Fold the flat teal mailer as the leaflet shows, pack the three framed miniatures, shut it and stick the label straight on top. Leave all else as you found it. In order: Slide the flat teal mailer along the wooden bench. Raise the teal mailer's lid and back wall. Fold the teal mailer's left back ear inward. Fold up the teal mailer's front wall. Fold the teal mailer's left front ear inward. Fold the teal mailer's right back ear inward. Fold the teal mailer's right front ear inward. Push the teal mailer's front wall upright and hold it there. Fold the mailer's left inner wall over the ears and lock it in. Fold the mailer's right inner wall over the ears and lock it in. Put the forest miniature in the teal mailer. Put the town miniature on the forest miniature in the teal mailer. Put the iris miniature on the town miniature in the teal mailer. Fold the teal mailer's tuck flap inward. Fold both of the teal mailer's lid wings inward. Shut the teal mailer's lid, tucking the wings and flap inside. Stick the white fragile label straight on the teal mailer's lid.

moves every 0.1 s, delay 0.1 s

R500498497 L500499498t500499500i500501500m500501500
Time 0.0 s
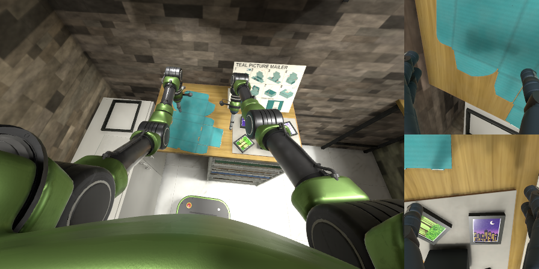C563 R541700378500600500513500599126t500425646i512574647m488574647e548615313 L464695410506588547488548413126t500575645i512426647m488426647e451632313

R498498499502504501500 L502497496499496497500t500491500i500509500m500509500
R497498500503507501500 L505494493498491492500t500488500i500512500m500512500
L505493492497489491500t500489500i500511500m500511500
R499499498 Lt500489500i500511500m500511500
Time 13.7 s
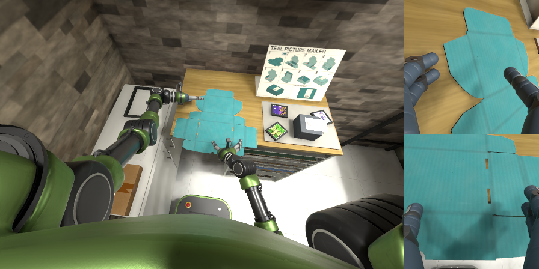C563 R530696333517558580598486489126t500425646i512574647m488574647e561651203 L487693409569559541572447456085t500552645i512450647m488450647e439631316

R501511490
R501514495503501499500
R500515497
R500513499
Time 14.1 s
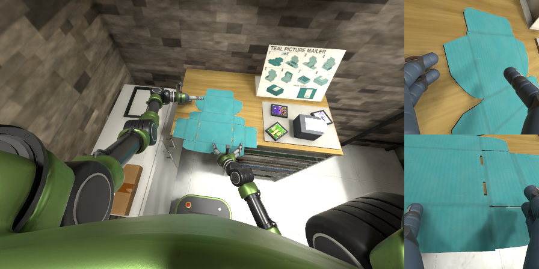C563 R531699330519553583598485486126t500425645i512574647m488574646e563650201 L487693409569559541572447456085t500552645i512450647m488450647e439631316

R500509499
Rt500499500
hold
hold
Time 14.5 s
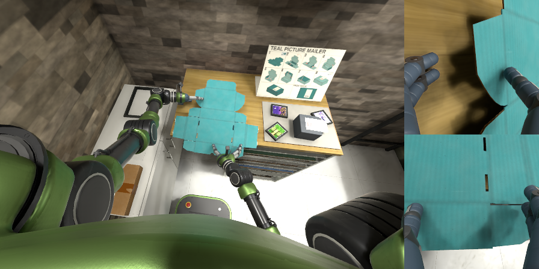C563 R531701330519553583598486486126t500425646i512574647m488574646e563650201 L487693409569559541572447456085t500552645i512450647m488450647e439631316

hold
L510495499500501500500
L521491500500502500500
L531491498
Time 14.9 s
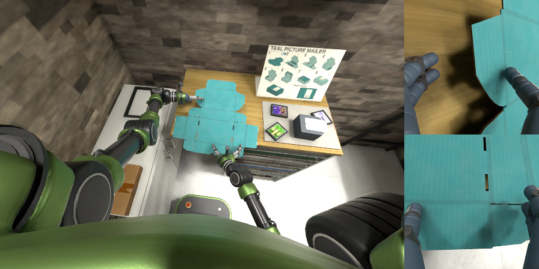C563 R531702330519553583598486486126t500425646i512574647m488574646e563650201 L488692409569559541572447456085t500552645i512450647m488450647e439631316

L533493496t500499500i500501500m500501500
L528494495500501500500t500495500i500503500m500503500
L520492496t500497500
L510490499t500494500i500505500m500505500
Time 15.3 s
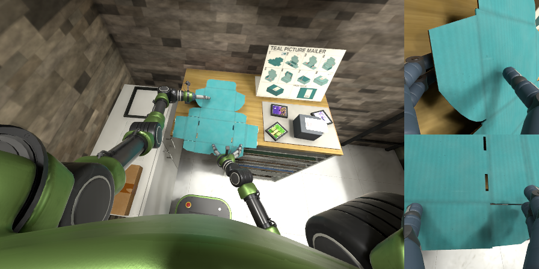C563 R531702330519553583598486486126t500425646i512574647m488574646e563650202 L498689408570560540571447454080t500549645i512452647m488452647e444633314

L503489499t500487500i500511500m500511500
L499488500t500497500i500502500m500502500
R500498499 L497488500t500490499i500508500m500508500
R500487499 L498494500502500500500t500502500i500501500m500501500
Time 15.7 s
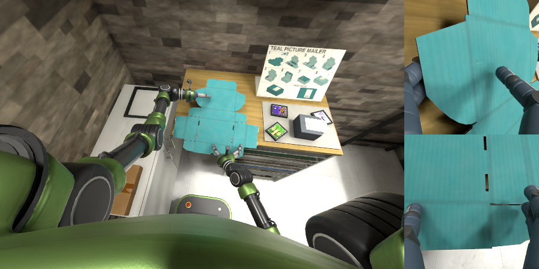C563 R531702330519553583598485486126t500425646i512574647m488574646e563650201 L499686408570560540571447454065t500541645i512458647m488458647e445634312

R502477501501500500500 L498500500504499501500t500499500i500503500m500503500
R514478508507500500500 L499506499505499501500
R528487516513499501500 L499508498505499501500t500497500i500503500m500503500
R540496523518499501500 L499509498505499501500t500494500i500504500m500504500
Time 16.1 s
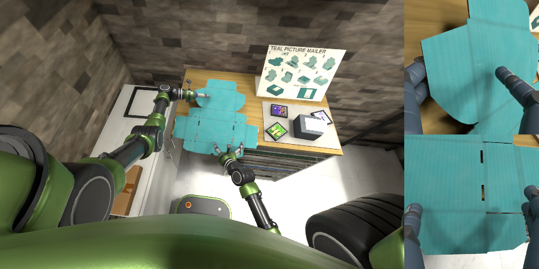C563 R534696333519548586598486486126t500425646i512574647m488574646e560649200 L498687408569558543572449453061t500539645i512461647m488461647e444635311

R545499527521500502500 L499509498505498501500t500485497i500511498m500511498
R543501525521500502500 Lt500477494i500518496m500518496
R536503521518500501500 L499503499t500503500i500499500m500499500
R526508514513500501500
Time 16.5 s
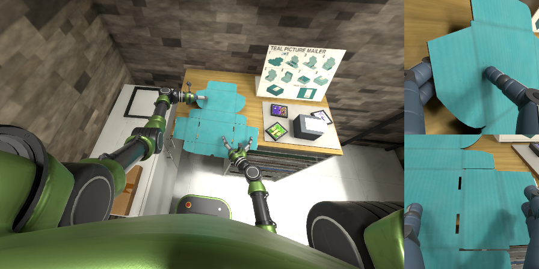C563 R546696340517532593598491485126t500425646i512574647m488574646e551651202 L498690408568557546573452452032t500522642i512473644m488474644e445636310

R516512509508500500500 Lt500514503i500490502
R507517503 Li500496501
R503518501 Li500499500
R500514499
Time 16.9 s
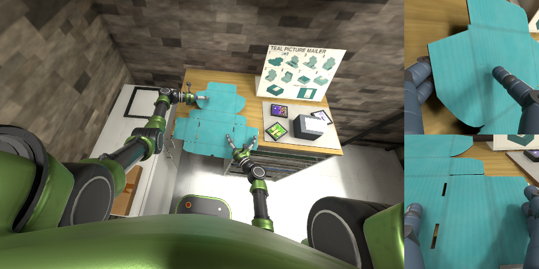C563 R552700343517523596599493484126t500425646i512574647m488574646e547653208 L498690408568557547573452452055t500536645i512464647m488465646e444636310

R500510498 Li500501500
Rt500501500
hold
Li500502500
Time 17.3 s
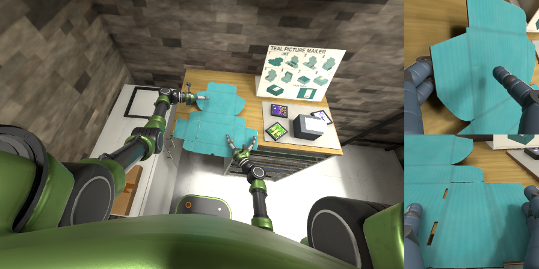C563 R552701344517522596599494484126t500425645i512574647m488574646e548653210 L498690408568557546573452452056t500537645i512463647m488465646e445636310

hold
L501492492502502501500
Rm500499501 L500478477506506502500i500502500
L499466461511510503500i500503500
L496457452514511503500
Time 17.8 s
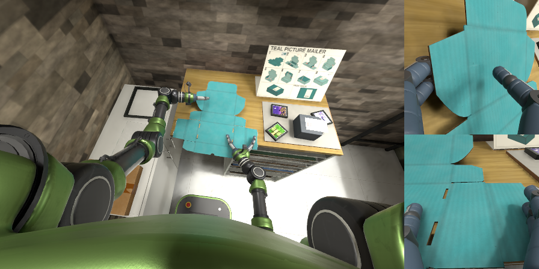C563 R552702344517522596599493484126t500425645i512574647m488575646e548653209 L498685403569555546571456446057t500537645i512461647m488465646e444641303

L494457447517510504500
L493462444519508505500i500506499
L492470439520506507500i500507499
L491478435518506509500m500502500
